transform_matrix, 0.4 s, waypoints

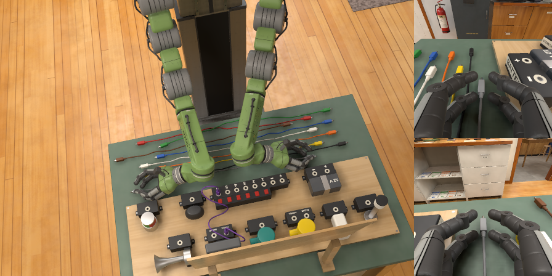R 530 -387 28, -8 -91 -40, -100 9 0, 15, tips 18 -15 147, 18 16 147, -18 15 147, -18 -16 146. L 537 216 27, 4 91 -41, 100 -5 0, 15, tips 18 15 147, 18 -16 147, -18 -16 147, -18 16 146. Base. Camera 1219 -164 1496, -49 3 -87, 19 98 -8
right matrix: -0.031 -0.996 -0.079 0.530 -0.401 0.085 -0.912 -0.387 0.915 0.003 -0.403 0.028; gripper: 0.015; thumb: 0.018 -0.015 0.147; index: 0.018 0.016 0.147; middle: -0.018 0.015 0.147; ring: -0.018 -0.016 0.146
left matrix: 0.022 0.999 0.045 0.537 0.406 -0.050 0.913 0.216 0.914 -0.002 -0.406 0.027; gripper: 0.015; thumb: 0.018 0.015 0.147; index: 0.018 -0.016 0.147; middle: -0.018 -0.016 0.147; ring: -0.018 0.016 0.146
base: 0.000 0.000 0.000

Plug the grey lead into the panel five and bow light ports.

right matrix: -0.030 -0.997 -0.077 0.530 -0.404 0.083 -0.911 -0.387 0.914 0.004 -0.405 0.027; gripper: 0.009; thumb: 0.018 -0.011 0.147; index: 0.018 0.012 0.147; middle: -0.018 0.011 0.147; ring: -0.018 -0.012 0.146
left matrix: 0.023 0.999 0.044 0.537 0.409 -0.050 0.911 0.216 0.912 -0.003 -0.410 0.025; gripper: 0.009; thumb: 0.018 0.011 0.147; index: 0.018 -0.012 0.147; middle: -0.018 -0.012 0.147; ring: -0.018 0.012 0.146
